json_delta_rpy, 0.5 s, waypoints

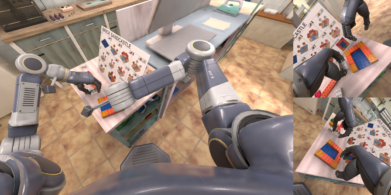R 365 95 955, 1 1 -100, 93 38 2, 48, tips 15 15 124, 24 78 125, 6 79 126, -10 41 65, -21 39 59. L 460 218 957, 0 0 -100, -30 95 0, 25, tips 14 -28 124, 23 -68 125, 6 -68 125, -11 -43 56, -22 -42 51. Base. Camera 102 -10 1389, 53 -9 -84, -17 -99 0

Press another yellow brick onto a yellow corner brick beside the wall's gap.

{"right": {"position": {"x": -30.1, "y": -113.7, "z": 34.8}, "rotation": {"roll": -0.5, "pitch": 0.5, "yaw": 6.5}, "thumb": {"thumb_x": 0.1, "thumb_y": -0.2, "thumb_z": 0.0}, "index": {"index_x": 0.0, "index_y": 0.2, "index_z": 0.0}, "middle": {"middle_x": 0.0, "middle_y": -0.1, "middle_z": 0.1}, "ring": {"ring_x": 0.0, "ring_y": -0.9, "ring_z": 0.3}, "little": {"little_x": 0.2, "little_y": 0.6, "little_z": 0.3}}, "left": {"position": {"x": -62.0, "y": -100.6, "z": -11.1}, "rotation": {"roll": -0.4, "pitch": 0.1, "yaw": -1.6}, "grip": 0.11, "thumb": {"thumb_x": 4.9, "thumb_y": -39.0, "thumb_z": -17.9}, "index": {"index_x": -2.2, "index_y": 21.5, "index_z": -7.2}, "middle": {"middle_x": -0.6, "middle_y": 20.8, "middle_z": -9.0}, "ring": {"ring_x": -0.2, "ring_y": -0.3, "ring_z": -0.4}, "little": {"little_x": 0.7, "little_y": 0.9, "little_z": 0.8}}, "base": {"forward": 0.0, "left": 0.2, "turn_left": 0.0}}
